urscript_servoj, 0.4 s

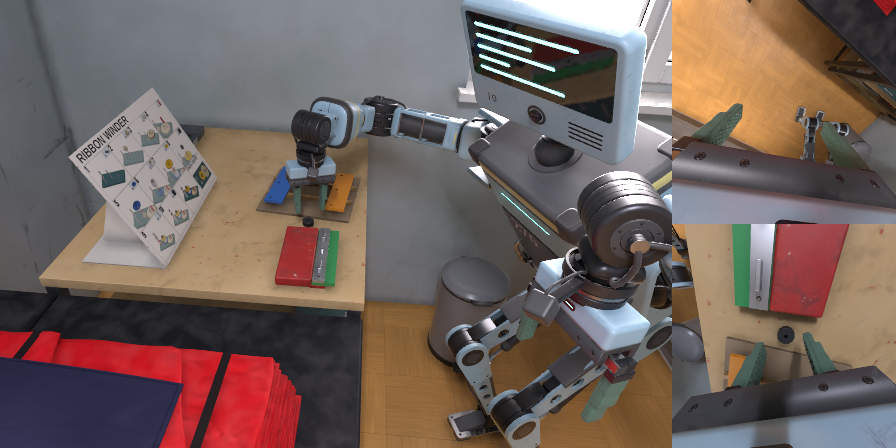R joints 125 52 -77 95 90 -102 -48, 558 -310 63, 0 0 -100, 100 3 0, 52. L joints 20 123 38 99 125 -100 28, 443 402 256, 0 0 -100, 0 -100 0, 110. Torso joints 252. Base. Camera 819 681 698, -26 -79 -56, -96 29 4
servoj([2.1737, 0.9058, -1.3399, 1.6649, 1.5718, -1.7719, -0.8421]) # right
rq_move(134) # right
servoj([0.3510, 2.1471, 0.6573, 1.7320, 2.1756, -1.7540, 0.4912]) # left
rq_move(0) # left
set_torso([0.252])
set_base([0.000, 0.000, 0.0000])

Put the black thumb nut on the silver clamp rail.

servoj([2.1544, 0.9151, -1.3308, 1.6585, 1.5588, -1.7646, -1.1155]) # right
